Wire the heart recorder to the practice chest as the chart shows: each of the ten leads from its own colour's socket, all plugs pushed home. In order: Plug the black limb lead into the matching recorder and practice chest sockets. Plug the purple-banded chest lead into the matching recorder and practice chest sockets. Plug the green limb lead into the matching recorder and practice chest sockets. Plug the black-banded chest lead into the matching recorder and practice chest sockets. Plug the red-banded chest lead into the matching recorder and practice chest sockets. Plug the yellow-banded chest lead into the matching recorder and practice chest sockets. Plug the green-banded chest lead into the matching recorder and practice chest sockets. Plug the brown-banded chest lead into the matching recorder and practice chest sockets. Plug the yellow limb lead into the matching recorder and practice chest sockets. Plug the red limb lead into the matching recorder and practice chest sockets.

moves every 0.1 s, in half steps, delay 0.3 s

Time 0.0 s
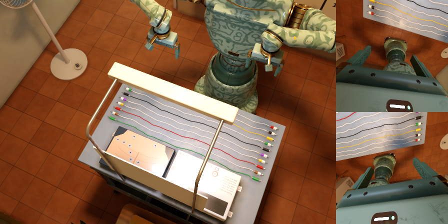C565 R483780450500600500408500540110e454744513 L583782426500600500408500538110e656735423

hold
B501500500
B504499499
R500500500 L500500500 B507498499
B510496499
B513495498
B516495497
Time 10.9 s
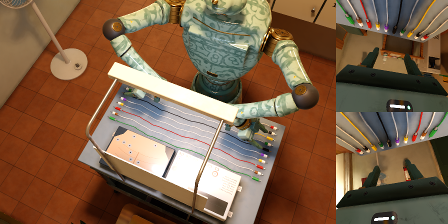C565 R436834439433567532457500410070e433754462 L590834367567567468543500590069e610753379

R483544508 L515546492
R490544503 L509548495
R496544503 L508546497
R498542502 L504542499e504544499
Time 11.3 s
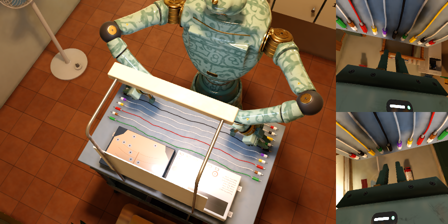C565 R430843442433567532457500410020e427763467 L595843364567567469543499590020e618763377

R500536502e496540503 L500538502e506546501
R502528502e495538509 L500528502e502534500
R500520502e495526507 L502518500
L500508500
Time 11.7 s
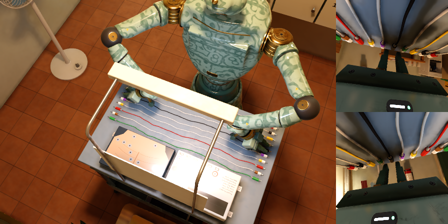C565 R429852442433567532457500410020e427771466 L596853364567567469543499590020e618772376

hold
hold
R500500500500500498480 L500502502500500500480
hold
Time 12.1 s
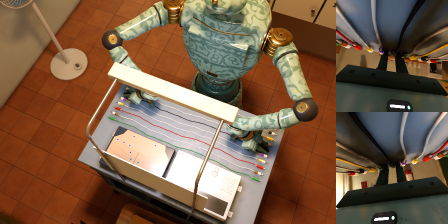C565 R429856443433567532457500410020e426777467 L596856363567567468543500590020e618777376

R500500500500500500500
hold
hold
hold
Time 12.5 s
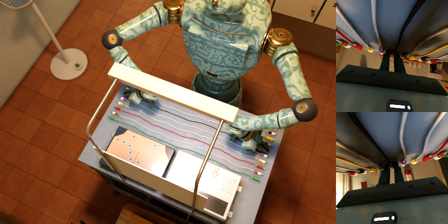C565 R429856443433567532457500410012e426777468 L596856363567566468543500590013e618777376

R502478500 L498476502
R503452495498502498500 L492446499
R512426482491506495500 L471416496497494510500
R520414471482514490500 L451402493495486521500
R527420460472522486500 L436410489494480531500
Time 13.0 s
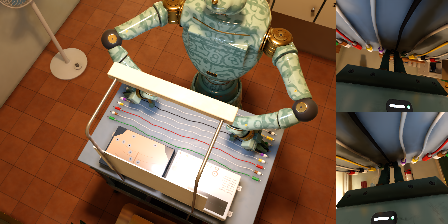C565 R429854442433567532457500410012e426775468 L596855363567567468543500590012e618776376

R530438453465524481500 L430428488493476537500
R532450451463526479500 L425444486492474542500
R532460451463526479500 L423456487490474542500
R532468451463526479500 L423462485490474542500e500494502
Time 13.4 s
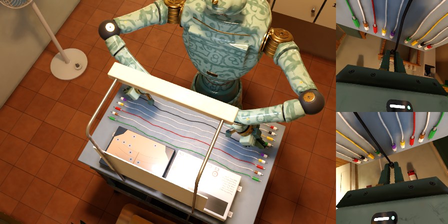C565 R433837436441576528448491415012e426763470 L586835362559575472534509594012e619761378

R533472449460526477500e490506518 L421468485490472544500e498502500
R533476447458526478500 L421474483490472544500
R531482447461526479500 L421478483490474542500
R533486447461526479500 L421482483488474542500
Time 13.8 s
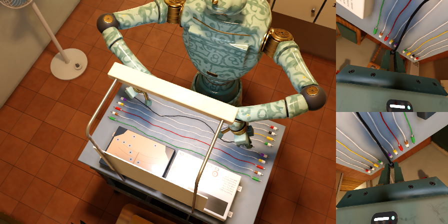C565 R440828425458590514430478432012e425758474 L569825359538589477509521597012e618756379

R533488447461526479500 L421488483488474542500
R535490445460526477500 L417490481490474544500
R534494443460526477500 L417492481490474544500
R534498441459528480500 L414498480488474544500
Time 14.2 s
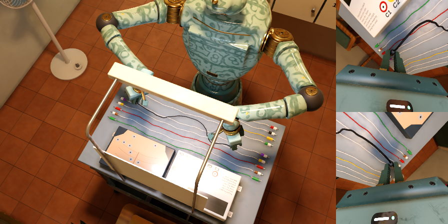C565 R447823413474596492414473456012e423760477 L551819355513596476481526594012e616757378

R536502440459526480500 L414502480488474542500
R536506438458526478500 L412504478488474542500
R536510436458526478500 L408508477488474544500
R537518430459526480500 L403518473488474544500
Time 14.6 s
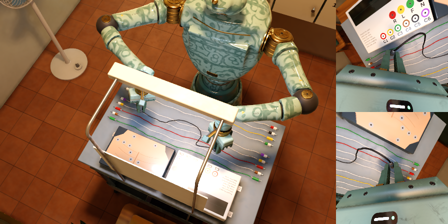C565 R455822398485592465403480487012e423766476 L530817351484593468451520585012e610762376

R538526426461524481500 L401526471488476542500
R535536431472518486500 L409536472490482530500
R530542437482510490500 L420542475493490519500
R522540453491504495500 L441540480
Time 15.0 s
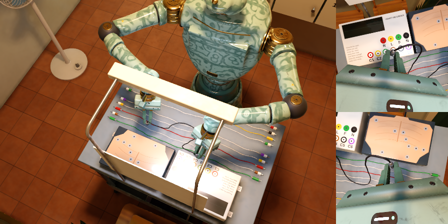C565 R463824382489580441401495511012e425775470 L509820346463582457430506571012e599770375

R514534470 L464534487
R506524485 L483524492
R503516494 L494514497
L498506500
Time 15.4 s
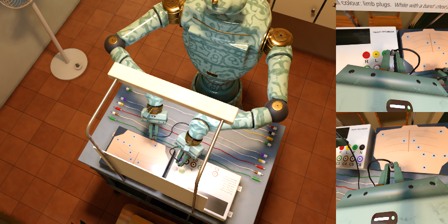C565 R468833370490574433402502518012e430782462 L493828341457576452425499566012e588778377

hold
hold
hold
hold
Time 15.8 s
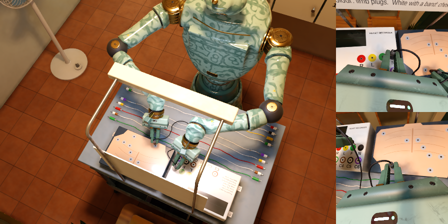C565 R468836368489573433402502518012e431784461 L491831340457576452425500566012e586779377

hold
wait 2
R500502500 L498502502
R500504500 L495506505
R498506500 L495506507
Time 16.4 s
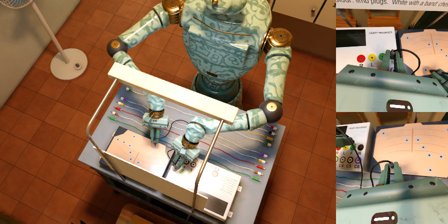C565 R468836368489574433402502518012e431784461 L491831340457576452425500566012e586779377

R498506500 L495506507
R500508500 L497508505
R500510502 L500510502
R500510502 L500510500
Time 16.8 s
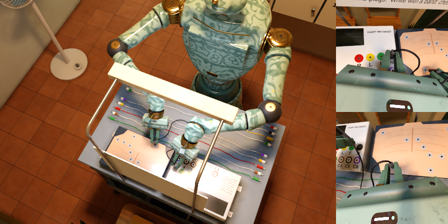C565 R468837368489574433402502518012e431784461 L490832341457576452425500566012e585780377

R500510502e502500498 L500510500
R502510500 L500510502
R500510500 L502510502
R500512500 L500512500
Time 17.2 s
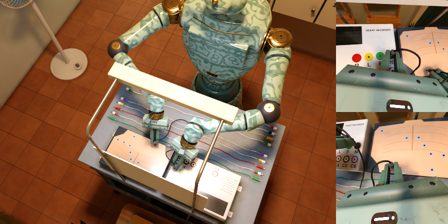C565 R468839368490574433402502518012e431786461 L490835341457576452425500566012e585781378

R500514500 L500516500
R500516500 L500518500
R500518500 L500516500
R500520500 L500520500
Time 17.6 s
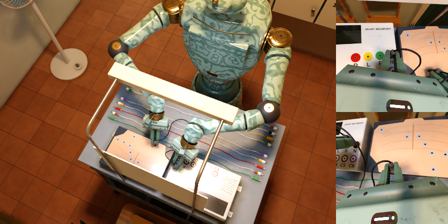C565 R468841368489573433402502518012e431786461 L490837341456576451425500566012e585782378

R500524500 L500524500
R500526500 L500526500
hold
hold
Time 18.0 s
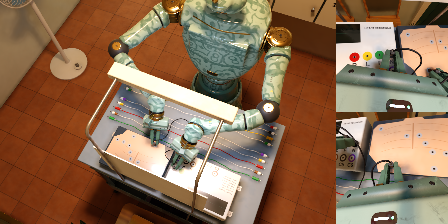C565 R468842368489572432402502518012e431787461 L490838341456575450425500566012e585784378

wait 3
R500512500 L500510500
R500506502504500499510 L502504502504500497510
R500504502504500499507 L502504502504500497507
hold
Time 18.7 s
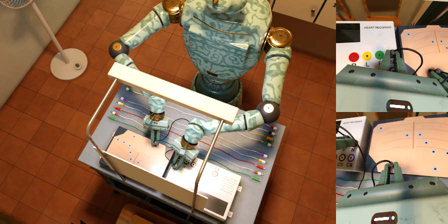C565 R468843368489572432402502518012e431788461 L490838341456575450425500566012e585784378

hold
R503494504 L503492504
R502478516 L512478510
R500460532 L525460521e531468492
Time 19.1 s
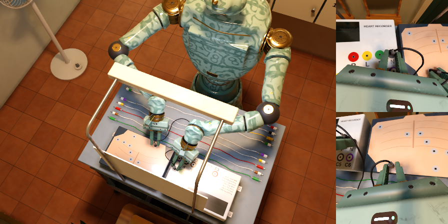C565 R468844368489573433402501518019e431788461 L490839341457576452425499566019e585784378

R494442557506494503500 L553442535501504492500
R486432575515490508500 L579434543504510483500
R481444577526482514500 L588448540508516473500
R474462572535476519500 L592468534511522462500
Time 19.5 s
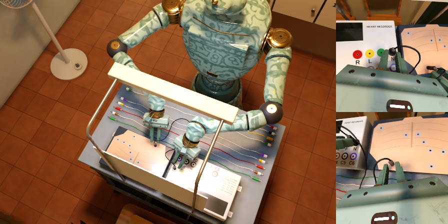C565 R468837373489574433401501517019e428783466 L494833344457576452426500567019e592777376

R471478565539476521500e492444517 L589482528512526458500
R470486561539474521500 L586490524512526458500
R472492556539474521500 L582496523512526458500
R469496553539474521500 L580500521510526458500
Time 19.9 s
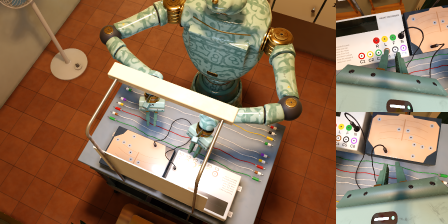C565 R464827388490583445401490504019e424773472 L511823351467585459435511575019e602769375

R467502551540474523500 L581506517510524458500
R468504549540476523500 L579510515512524458500
R468508547539476521500 L577512513512526458500
R468510547539474521500 L577514513510526456500
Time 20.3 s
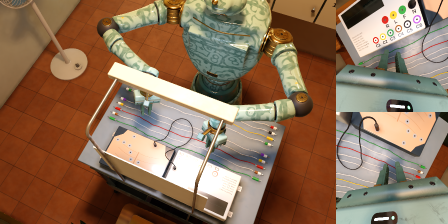C565 R458825401485594468405478480019e423765475 L530822355488594469456523587019e609763376

R468512545539474521500 L574516512510524458500
R468514543540474523500 L574520510510524458500
R467518541538474523500 L574524508510526458500
R469520539537476521500 L572526508510526458500
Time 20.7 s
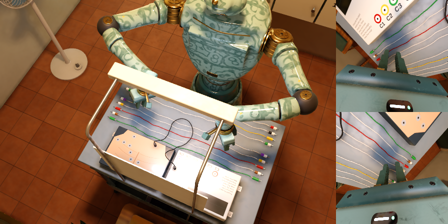C565 R450827412472596495417473451019e425761472 L549825358516596476486526595019e612760377

R469524539539476521500 L572528508510524456500
R467526539538474523500 L570530506510524458500
R469530537537474521500 L567536505510526458500
R470534534537474521500 L565540505508526458500
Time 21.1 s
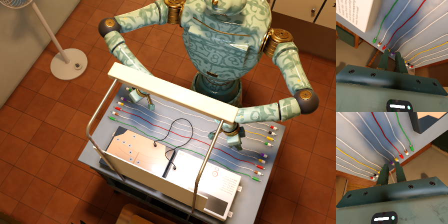C565 R443831421456589515433479429019e428760468 L565831360540588476512520597019e612760377

R472538530533478520500 L557542504507522463500
R477538523527482516500 L547540502508518469500
R484534516518488510500 L530536500503512481500
R489530510 L518532499501504492500
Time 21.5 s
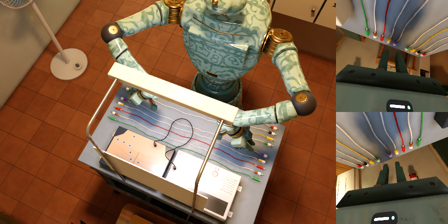C565 R436839429439574528451493413019e430764462 L580839360561574472535507593019e610765376

R495518505 L510520501
R498508502
R500502502
hold
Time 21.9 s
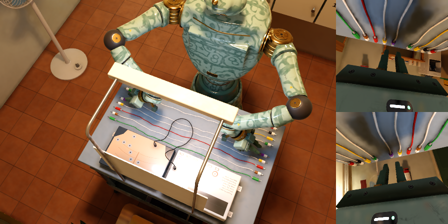C565 R433845432433567532457500410019e431768460 L586846360568567469542500591019e609769375

hold
hold
R481508511 L519510493500502500500
R464518517 L537520487
R468528517 L533528487
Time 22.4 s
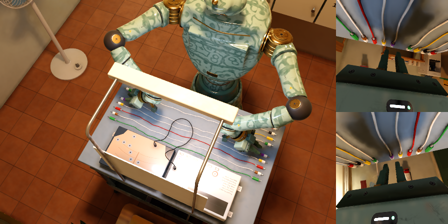C565 R433847432433567532457500410019e431769460 L586847360568567469542500591019e610770375

R479532511 L521532493
R489528506 L512530496
R496520503 L504522499
R500510500
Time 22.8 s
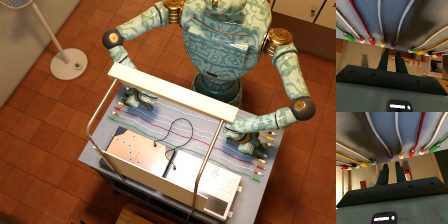C565 R427850435433567532457500410019e428773464 L591851358567567468542500591019e615773376

R502504500
L500500500
hold
hold
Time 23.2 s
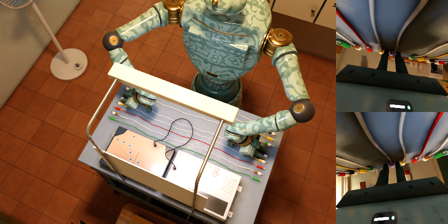C565 R426855436433567532457500410019e428776465 L593856357567567468543500591019e615777376

R500498502500500500481 L500498502500502500481
hold
hold
L500500500
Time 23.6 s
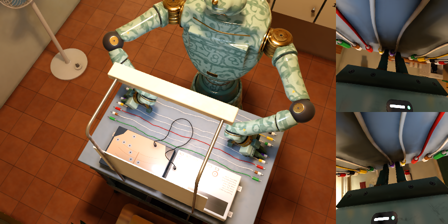C565 R426855436433567532457500410019e428776465 L593857357567567468543500591019e615777376

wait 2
R500476498 L498472500
R499450496e495470509 L492444501500498502500
R500428488491506495500e491456521 L475422506498492512500
R499414476480514489500e488448530 L457410508495484523500
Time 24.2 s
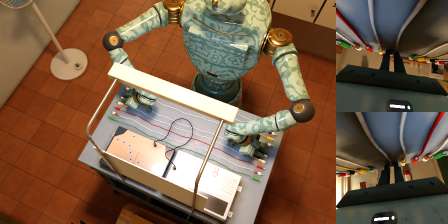C565 R426855436433567532457500410012e427776465 L593857357567567468543500590012e615777376

R498422470471520484500 L445420508493478533500
R499442466465524481500 L440444506491474538500
R499454462463526479500 L436458505492474542500
R499462462461526479500 L436466507490474544500
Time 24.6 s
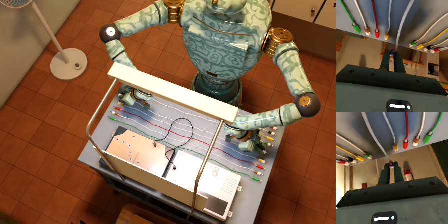C565 R426840432437572529453495412012e425767470 L587840358562573470538506592012e617765377

R499468462461524479500 L436474505490474542500
R499472462463524479500 L434480503490474542500
R498478460463524479500 L432484504490474542500e506512499
R498482458461524479500 L432488504490474544500e506512499
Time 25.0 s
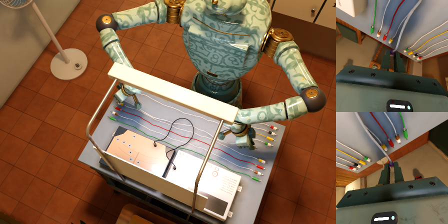C565 R425830424454587517435480427012e422763478 L573830359542587476514520597012e619758378

R498486460461524479500 L432492504490474544500e506510499
R498488458461526479500 L430494502490474544500e502514498
R500492456461526479500 L427496500490474542500e499518496
R500494456461524479500 L425500498490474544500
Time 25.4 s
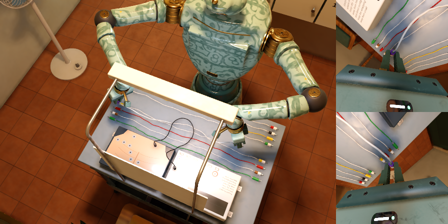C565 R425824415470595497419473448012e420764485 L558826360518595476487527595012e620759378

R500500456461524479500 L421502497488474544500
R500502454461524479500 L421504497488474542500
R499506452461524479500 L417506496488474542500
R499510448461524479500 L412508492488474544500
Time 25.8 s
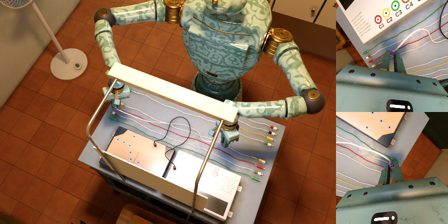C565 R424822404483594470406475476012e418768491 L540825360489595469456523587012e618764377

R500518443461524479500 L407510487488474544500
R502526439463524479500 L401514484490476542500
R504538441474516486500 L402518477492484529500
R503544447485508492500 L412518474494492517500
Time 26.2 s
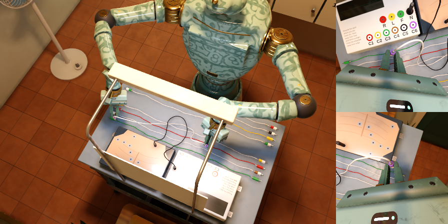C565 R423823394488586450401485498012e417773492 L523826360470586460436513576012e612768376

R505540461492504497500 L434514477495496509500
R505534475 L455512482
R504524485 L474506487
R503514494 L487504494
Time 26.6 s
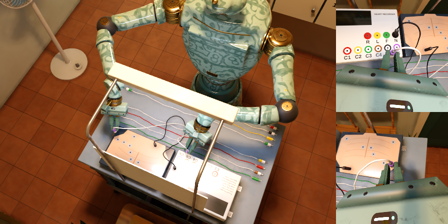C565 R423832380490575434401498513012e419781486 L500830355457576451425500566012e595777376

L495502497
R502500500
hold
hold
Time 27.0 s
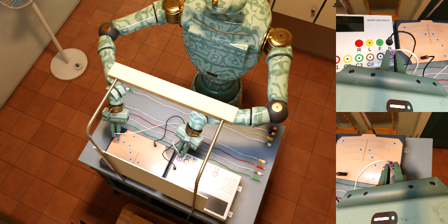C565 R423836377489574434401497513012e420783483 L495831352457575450424500566012e591779376

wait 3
R502498502
hold
R500498502
R500498502
hold
L500500502
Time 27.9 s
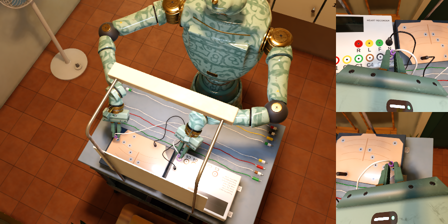C565 R423836377489574434401497513012e420783483 L495831352457575450425500566012e591779376

R501502504500500498500 L500504502
R501504504499500496500 L501508504
R501506504499500496500 L503508504
R500508502 L502510502
R500510502 L500510502
R500510502 L500510502
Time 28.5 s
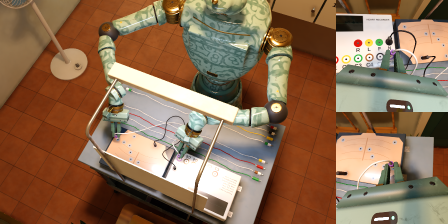C565 R423837377490574434401499513012e420783484 L495832352457575450425500566012e591779376

R500510502 L500510502
R500510500 L500510500
R500512502 L500512500
R500514502 L500514500
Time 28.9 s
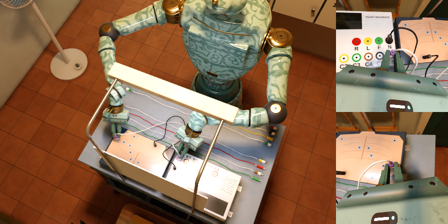C565 R423839377491574434401500513012e420784484 L495835352457575450424500566012e591781376

R500516502 L500516500
R500516502 L500516500
R500518502 L500520500
R500522502 L500522500e496502501
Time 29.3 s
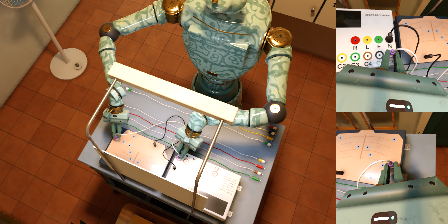C565 R423841377491573433401500513012e420785484 L495836352456575450424500566012e590782377

R500526502 L500526500
hold
hold
hold
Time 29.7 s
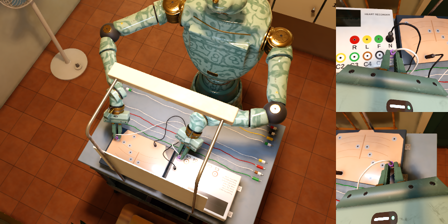C565 R423843377491573432401499513012e420786484 L495838352456574449424500566012e590783377

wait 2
R500510502e499490496 L500512502
R502504502506500499510e499488496 L502504502504500497510
R503502504504500499507 L503504504504500497507
hold
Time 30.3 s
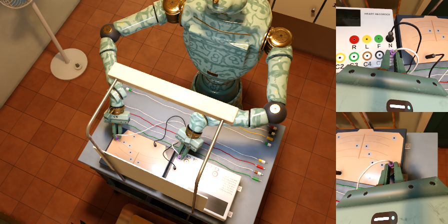C565 R423843377491573432401500513012e420786484 L495838352456574449424500566012e590783377

R500496502
R500494502 L502494502
R502478514 L511476509
R504454532502498502500 L527454518500502498500
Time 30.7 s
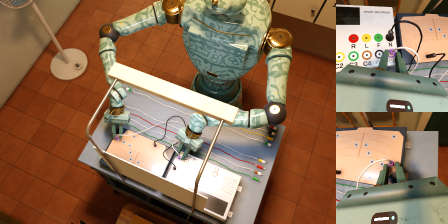C565 R424843378491574433401500513019e420785484 L495838353457575450424500566019e591783376

R505436550511494505500 L556436522503508492500
R504428558519486509500 L581432517506516483500
R505442552531478516500 L590446506508524473500
R502464542537474521500 L586466496509528466500
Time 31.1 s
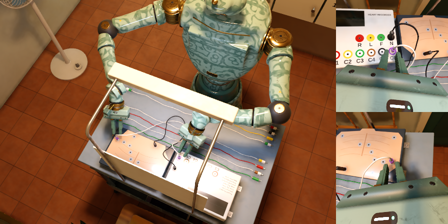C565 R424836382491575435401498512019e419782487 L500832355457576451426501567019e594779376

R500480532540472523500 L581482489511530464500
R500488526542472522500 L579492485511532462500
R499494522542474522500 L576498481509530462500
R497498523542472522500 L576502479509530462500
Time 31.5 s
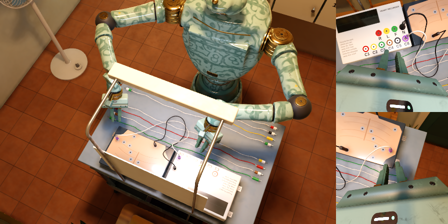C565 R425825394489589455402483490019e418772489 L521821355468587463443513581019e611767376

R497504521540472523500 L573508476511532464500
R498508516540472523500 L571512476511532464500
R498510514540474523500 L571514474509530462500
R496512515540474523500 L569518472509530462500
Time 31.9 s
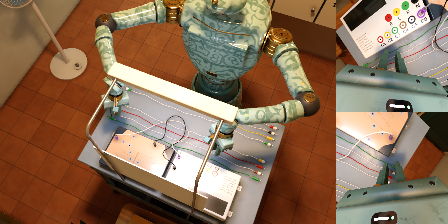C565 R424825399481596480410475464019e421768480 L537822349486596474469520593019e617765377

R496516515540472525500 L567522472509530464500
R496520513540472523500 L567524472507530465500e494500499
R495522511540474523500 L567528472507530463500
R493526511538474523500 L563530473507530463500
